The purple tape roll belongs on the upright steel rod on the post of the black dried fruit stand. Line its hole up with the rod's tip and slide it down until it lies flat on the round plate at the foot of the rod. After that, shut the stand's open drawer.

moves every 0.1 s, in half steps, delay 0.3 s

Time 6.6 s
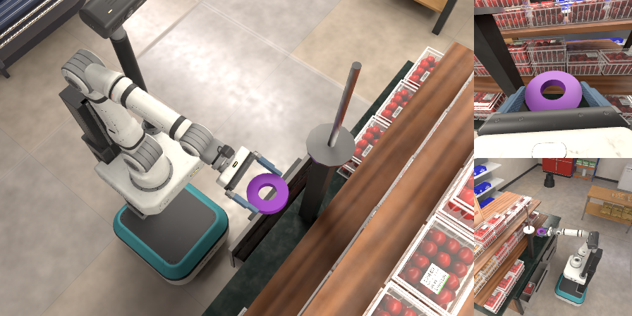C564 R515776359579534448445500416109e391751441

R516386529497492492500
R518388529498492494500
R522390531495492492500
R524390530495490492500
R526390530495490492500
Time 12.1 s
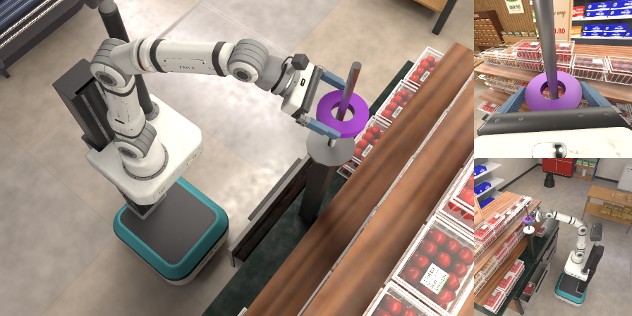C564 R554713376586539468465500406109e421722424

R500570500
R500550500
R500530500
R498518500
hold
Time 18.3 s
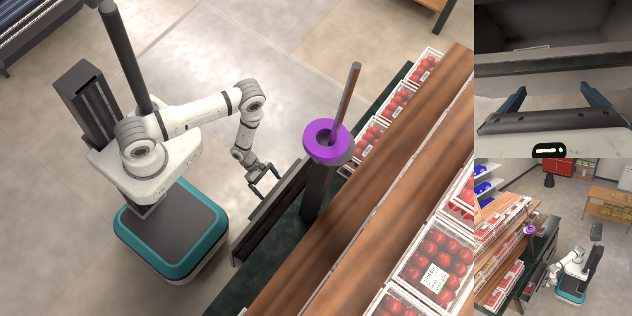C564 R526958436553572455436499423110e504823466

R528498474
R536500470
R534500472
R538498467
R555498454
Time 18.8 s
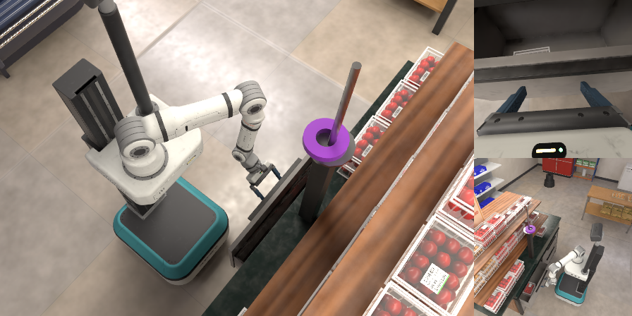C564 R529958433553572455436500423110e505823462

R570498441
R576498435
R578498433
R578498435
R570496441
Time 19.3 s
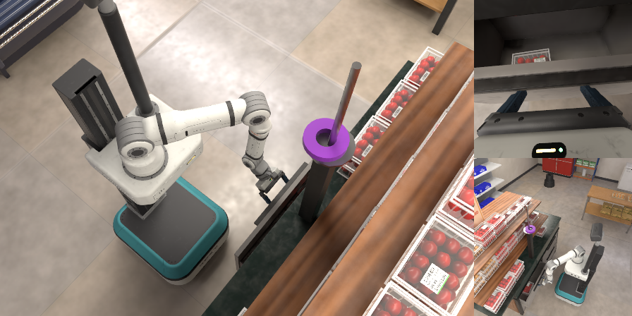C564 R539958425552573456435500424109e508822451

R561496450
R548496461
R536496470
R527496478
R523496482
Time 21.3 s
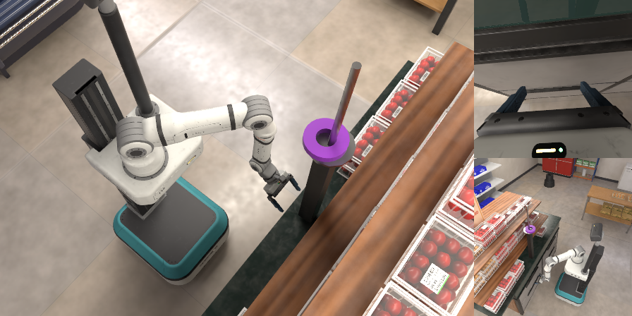C564 R545951420554572455436500423110e509816445

hold
hold
R500498500
hold
hold
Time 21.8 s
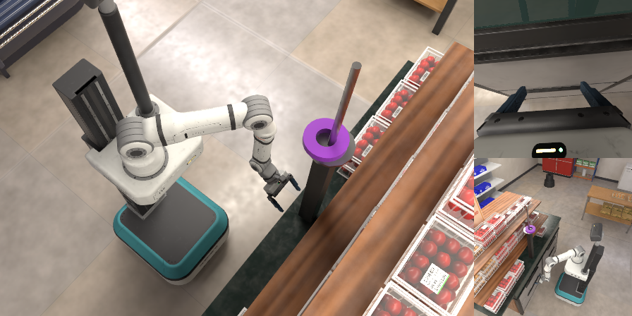C564 R545952419553572455436500423110e509816445

hold
hold
hold
hold
hold
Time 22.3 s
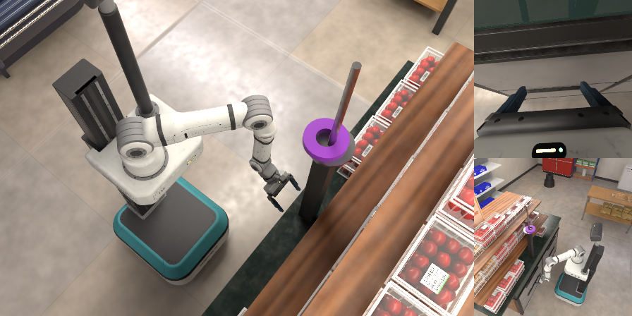C564 R545951419553572455436500423110e509816445

done
